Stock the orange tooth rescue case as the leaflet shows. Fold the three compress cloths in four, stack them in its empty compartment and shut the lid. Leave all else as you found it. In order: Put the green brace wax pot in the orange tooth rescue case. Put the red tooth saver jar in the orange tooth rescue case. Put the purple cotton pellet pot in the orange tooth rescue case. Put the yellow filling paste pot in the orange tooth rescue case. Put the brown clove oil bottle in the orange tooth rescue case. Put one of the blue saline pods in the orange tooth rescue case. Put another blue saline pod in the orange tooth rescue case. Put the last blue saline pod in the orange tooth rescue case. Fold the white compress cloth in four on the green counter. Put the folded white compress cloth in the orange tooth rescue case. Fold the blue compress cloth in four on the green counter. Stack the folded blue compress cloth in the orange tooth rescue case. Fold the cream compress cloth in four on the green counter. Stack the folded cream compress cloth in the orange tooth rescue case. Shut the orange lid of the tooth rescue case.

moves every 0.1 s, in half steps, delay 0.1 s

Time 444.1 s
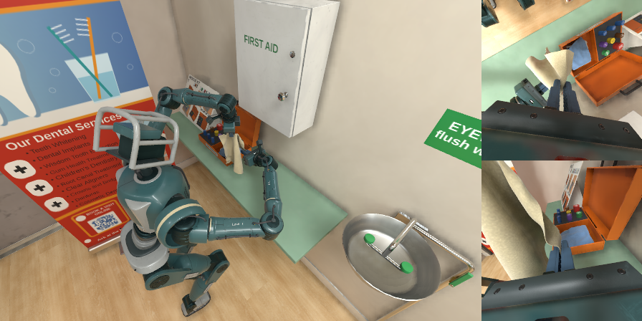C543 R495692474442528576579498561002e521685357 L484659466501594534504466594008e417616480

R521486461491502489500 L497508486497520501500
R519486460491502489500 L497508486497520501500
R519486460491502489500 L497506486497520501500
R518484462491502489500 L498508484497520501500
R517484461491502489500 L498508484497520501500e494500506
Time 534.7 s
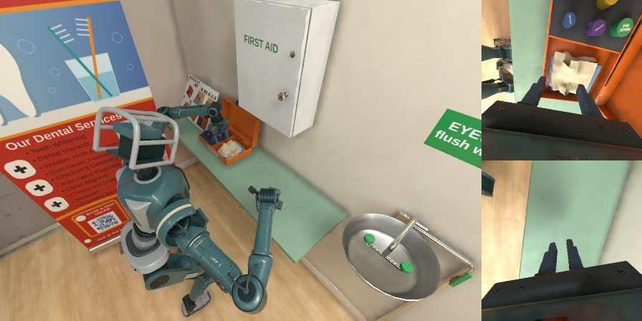C543 R529704394519588544536452580019e501668298 L466705512506600500580495560064e390664520

L507522514483500518500e536500493
L507522514483500518500
L507522514483500518504
L507524512484500516500
L505520511487500516500
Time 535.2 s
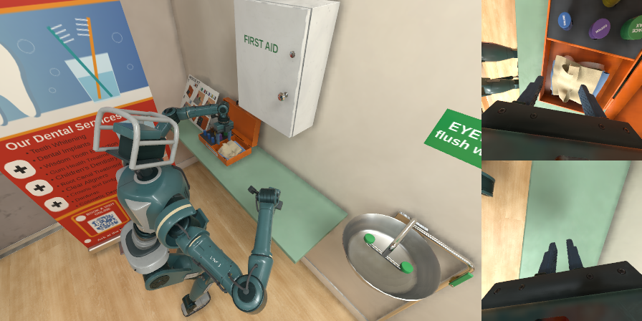C543 R529704394519588544536452580019e501669298 L467711516489598484579519558069e400665518

L504514508492500512500
L502508504496500507500
L501506503
hold
L500500500
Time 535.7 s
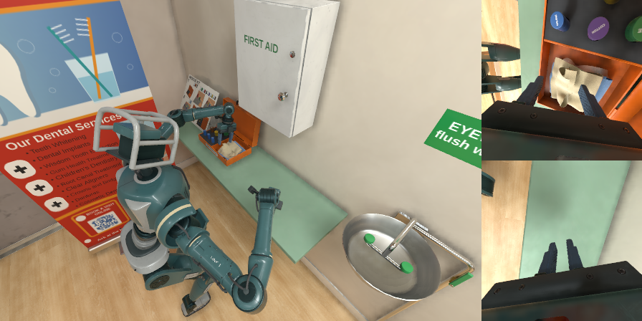C543 R529704394519588544536452580019e501669298 L468714518482596478577528557069e405667517

hold
hold
L500502500
L500506500
L501510498
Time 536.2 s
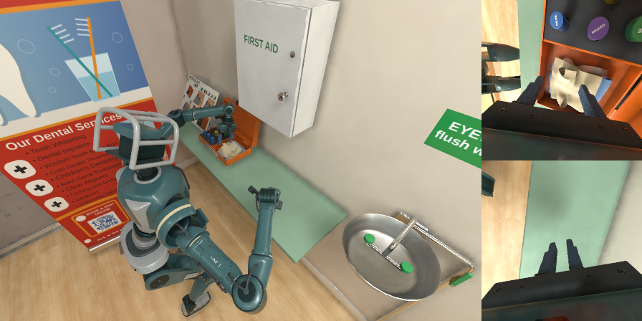C543 R529704394519588544536452580019e501669298 L468714517482596479577527557069e404667517

L501514498498500499500
L501514496
L498514496
L496514495
L496512495
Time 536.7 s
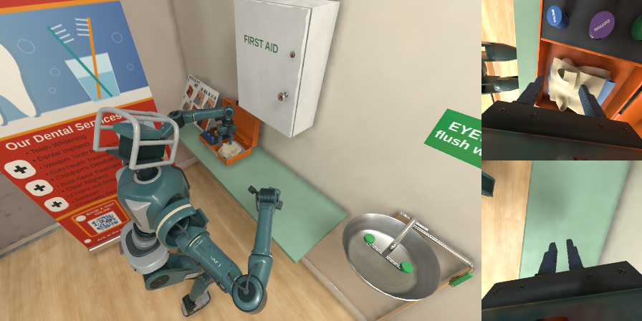C543 R529704394519588544536452580019e501669298 L468718517482596478578527557069e404669517

L493508493
L488506492
L487504491
L487500491
L489496491
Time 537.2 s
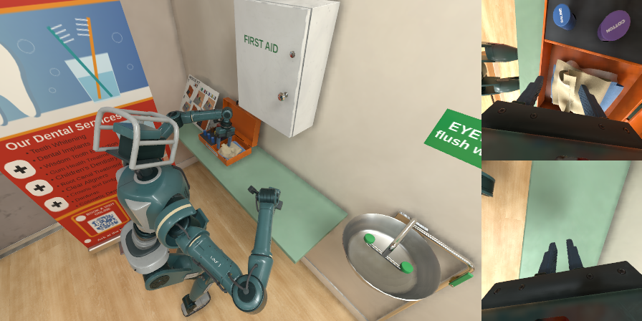C543 R529704394519588544536452580019e501669298 L465719515482596478578527557069e401670518

L489494491
L489492491
L489492491
L491492492
L493492493
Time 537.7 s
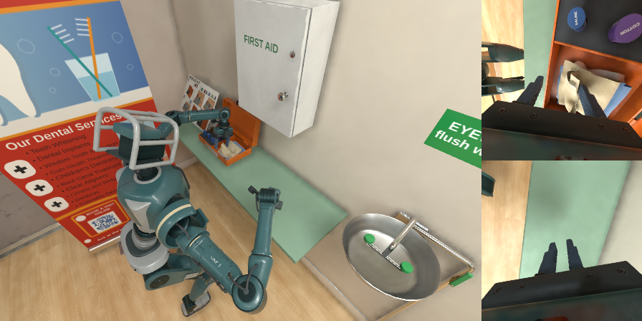C543 R529704394519588544536452580019e501669298 L462717512482596478578527557069e398669519

L495494497
L497496498
hold
hold
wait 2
L503502499500500500495
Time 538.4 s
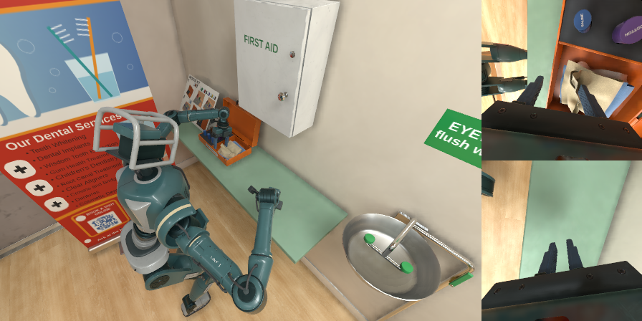C543 R529704394519588544536452580019e501669298 L462716511482596478577527557069e397669519

L504504498
L505506496500500500495
L503508495
L503508495499500502494
L504506493
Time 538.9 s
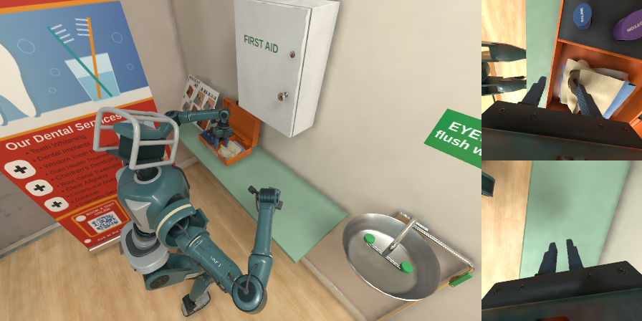C543 R529704394519588544536452580019e501669298 L462718510482596478577527557055e398670519

L506504492500500500494
L506502492
L506502492500500500492
L504500491
L501498491500500500497
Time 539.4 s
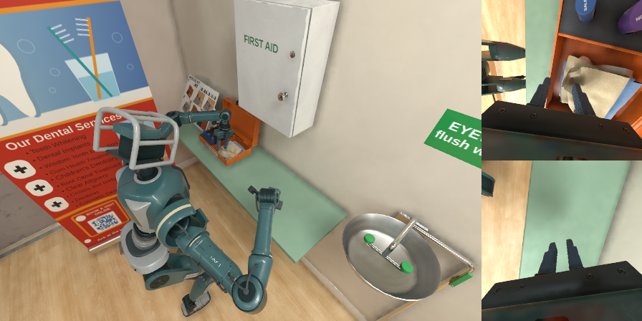C543 R529704394519588544536452580019e501669298 L464719508482596478577528557039e399670519

Le500494500
L501498498
hold
hold
hold
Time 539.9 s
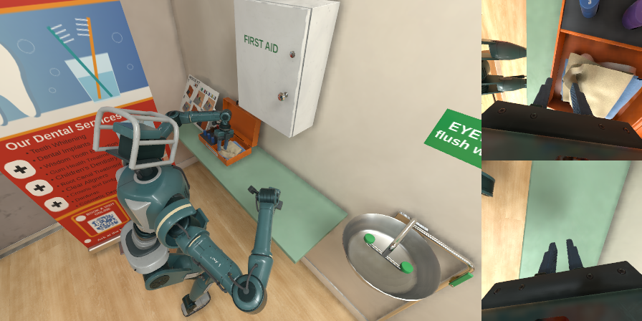C543 R529704394519588544536453580019e501668298 L464718507482596478577528557036e399669519

L497502498
L494502498
L489504498
L485506497
L481510497
L480508494500500500503
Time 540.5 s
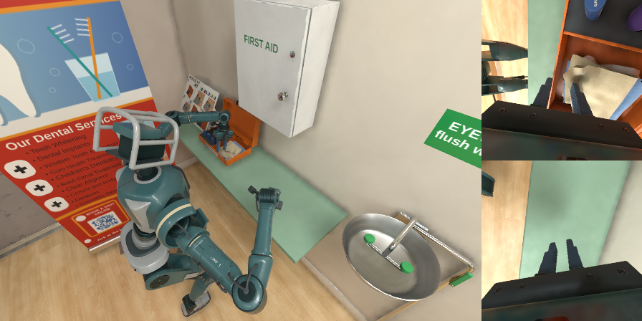C543 R529704394519588544536452580019e501668298 L462719507482596478577528557036e397670519

L489496495
L501484496
L508476496
L511474495500500500503
L513478494
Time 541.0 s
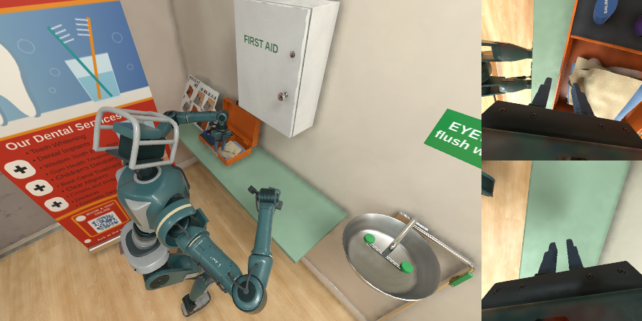C543 R529704394519588544536452580019e501668298 L460716505482596478577528557042e396669519

L515486496
L519492496
L524494497500500500505
L527496496
L528496497e528490490
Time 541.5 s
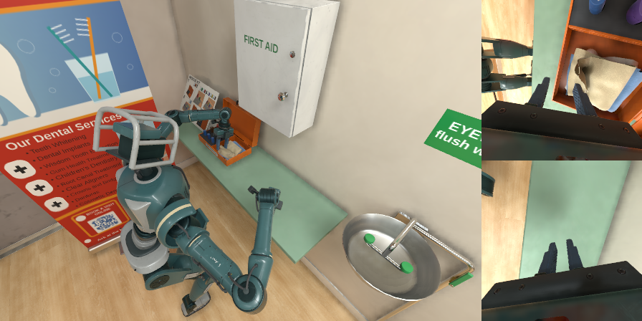C543 R529704394519588544536452580019e501668298 L466713504482596478577528557047e402668518

L528496497
L527498499500500500506
L527500499
L526502501500500500503
L523506501
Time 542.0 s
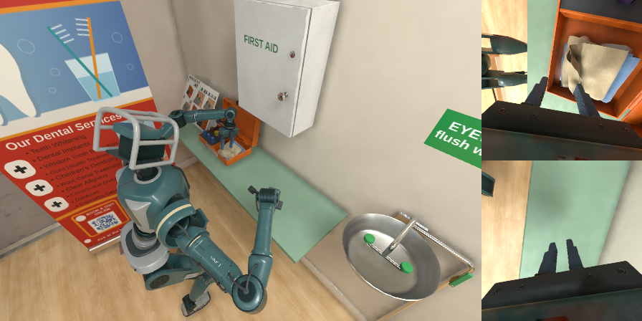C543 R529704394519588544536452580019e501669298 L472713504482596478577528557053e408666515

L523510501501500498503
L521510502
L518510502
L513508502
L507506500
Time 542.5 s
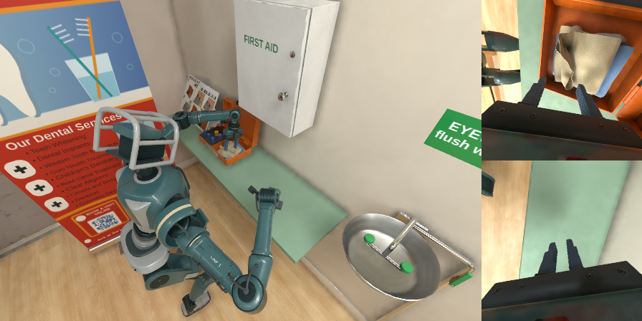C543 R529704394519588544536452580019e501669298 L478715504482596478577528557059e413667513

L503502499
hold
hold
L500502500
L500504500
L500510500
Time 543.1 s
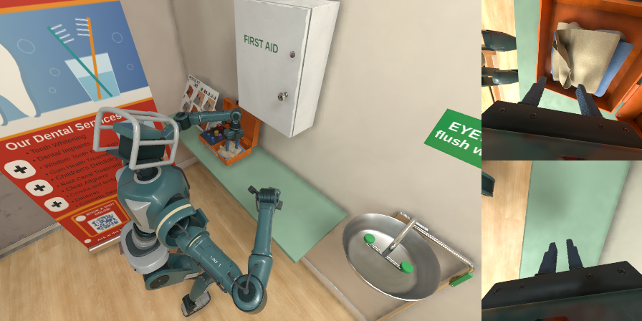C543 R529704394519588544536452580019e501669298 L479716504482596478578527557059e414668512

L502512501500500500496
L502514501
L500516500500500500494
L500516500
L500514500
